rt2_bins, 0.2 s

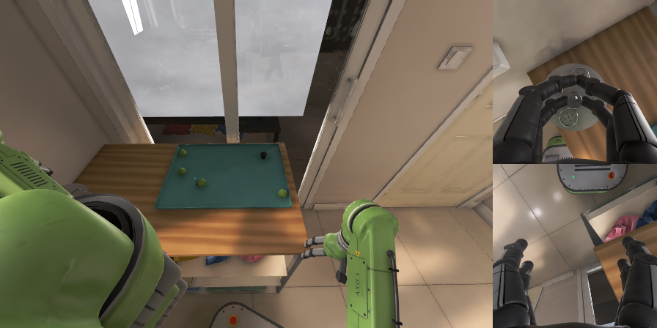R 369 -120 60, 0 0 -100, 0 100 0, 126, tips 18 -74 147, 18 74 147, -18 74 147, -18 -74 147. L 140 759 236, 5 50 -87, 99 -10 0, 0, tips 18 7 143, 18 -5 142, -18 -16 146, -18 16 146. Base. Head 25 46. Camera 104 36 664, 63 29 -72, 42 -91 0

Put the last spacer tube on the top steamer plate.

0 128 128 128 128 128 128 0 128 128 128 128 128 128 128 128 128 128 128 128 128 128 119 128 128 128 255 128 128 128 128 128 128 128 128 128 128 128 128 128 128 128 128 128
